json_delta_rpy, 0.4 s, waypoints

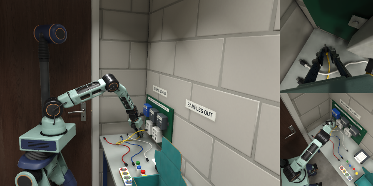R 507 519 26, 23 45 -86, 89 -45 0, 23. Base. Camera 588 -1190 700, -5 98 -19, 100 6 4

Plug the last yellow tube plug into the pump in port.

{"arm": {"position": {"x": -0.2, "y": 0.1, "z": 0.2}, "grip": 0.00}, "base": {"forward": 0.1, "left": 0.0, "turn_left": 0.0}}
